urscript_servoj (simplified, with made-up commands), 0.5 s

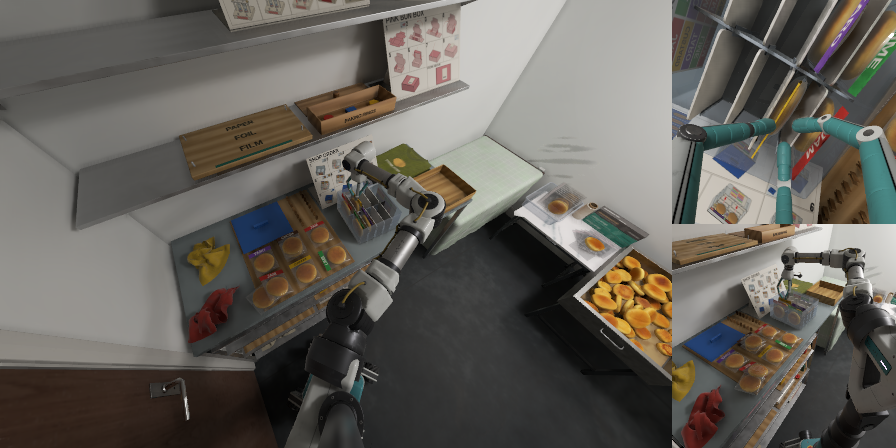R joints 66 115 -75 89 99 -77 -72, 205 -828 160, 6 -6 -100, 68 74 0, 20, tips 0 -17 199, 14 9 200, -14 8 199. Torso joints 391. Base. Head -68 56. Camera 14 -79 1053, 21 -51 -84, -93 -37 0
servoj([1.1443, 2.0057, -1.3026, 1.5534, 1.7237, -1.3518, -1.2620])
rq_move(225)
set_thumb([0.000, -0.017, 0.199])
set_index([0.014, 0.009, 0.200])
set_middle([-0.014, 0.008, 0.199])
set_torso([0.391])
set_base([0.000, 0.000, 0.0000])
set_head([-1.1903, 0.9821])

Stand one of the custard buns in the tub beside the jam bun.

servoj([1.1415, 1.9918, -1.3705, 1.5309, 1.7263, -1.2835, -1.2606])
rq_move(226)
set_thumb([0.000, -0.017, 0.200])
set_index([0.014, 0.008, 0.199])
set_base([0.000, 0.000, -0.0001])
set_head([-1.1881, 0.9825])
